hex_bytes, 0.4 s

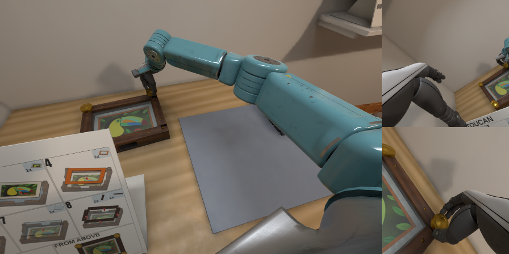R -162 380 533, 0 100 0, -59 0 81, 36, tips 16 21 124, 24 72 126, 6 72 125. L -297 -24 77, -15 95 27, 44 31 -84, 96, tips 15 12 123, 21 -106 124, 4 -106 125. Base. Head -28 49. Camera 459, 0 75 66, 100 0 0

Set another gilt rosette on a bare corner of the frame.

7FB80B80B81D83B801C74800800800800800800800800800800800800800800800000800800800800800800800800800800800800800800
